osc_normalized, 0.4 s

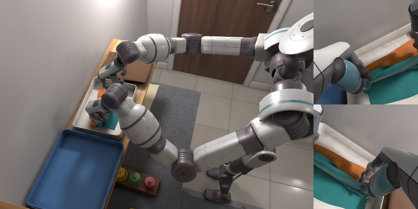R 810 82 408, -14 6 -99, 99 10 -13, 0, tips 22 49 153, 33 64 155, 6 61 154. L 793 260 410, -12 -9 -99, -99 -10 13, 0, tips 19 -48 153, 29 -63 155, 5 -62 154. Base. Camera 420 898 1522, 10 -57 -82, -97 -23 4

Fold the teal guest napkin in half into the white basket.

[0.006, 0.003, 0.262, 0.023, -0.296, -0.063, 1.00, 0.000, 0.000, 0.000, 0.000, 0.000, 0.000, 0.000, 0.000, 0.000, 0.043, 0.009, 0.256, 0.026, -0.303, -0.060, 1.00, 0.000, 0.000, 0.000, 0.000, 0.000, 0.000, 0.000, 0.000, 0.000, 0.000, 0.000, 0.000]
